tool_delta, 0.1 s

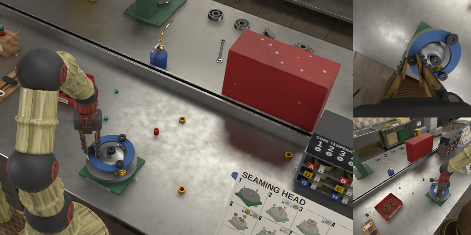R -233 1349 1087, 0 100 0, 100 0 5, 26. Base. Camera 1467, 4 73 68, 100 -5 0

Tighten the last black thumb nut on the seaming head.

R502499498500501500511 B500500500
